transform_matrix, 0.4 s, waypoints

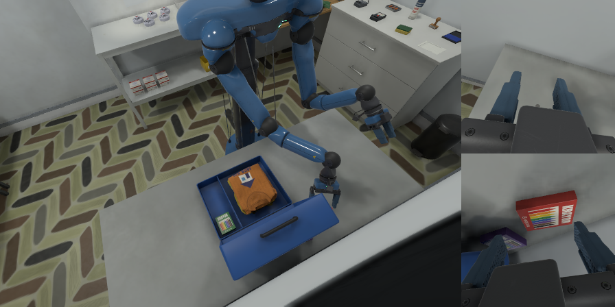R 723 -63 849, 47 -31 -83, 55 84 -1, 94. L 651 299 1029, 82 8 -57, 10 -100 0, 46. Base. Camera 862 -534 1823, -52 20 -83, 46 88 -8
right matrix: -0.696 0.546 0.467 0.723 0.449 0.837 -0.311 -0.063 -0.561 -0.006 -0.828 0.849; gripper: 0.094
left matrix: 0.571 0.096 0.816 0.651 0.055 -0.995 0.078 0.299 0.819 0.001 -0.573 1.029; gripper: 0.046
base: 0.000 0.000 0.000

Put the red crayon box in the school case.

right matrix: -0.694 0.544 0.471 0.761 0.450 0.839 -0.306 -0.067 -0.562 0.000 -0.827 0.808
left matrix: 0.571 0.095 0.816 0.651 0.056 -0.995 0.077 0.300 0.819 0.001 -0.574 1.029
